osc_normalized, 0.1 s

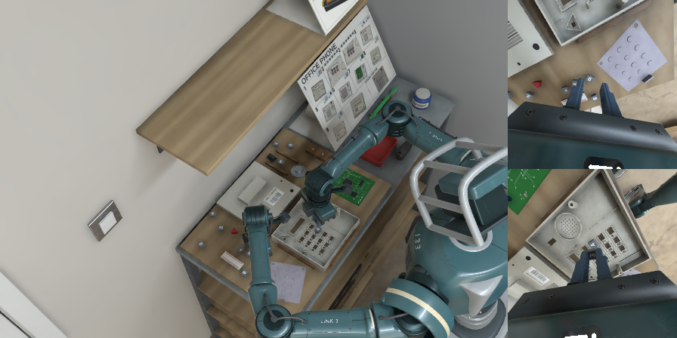R 426 22 89, 0 0 -100, -91 42 0, 14. L 505 205 88, 0 0 -100, -78 63 0, 30. Base. Camera -26 770 1639, 38 -42 -82, -81 -59 -8

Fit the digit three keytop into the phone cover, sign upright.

[0.038, 0.086, -0.044, 0.006, 0.000, 0.185, 0.83, 0.015, 0.041, -0.001, 0.004, -0.005, -0.118, 0.45, 0.000, 0.000, 0.000]
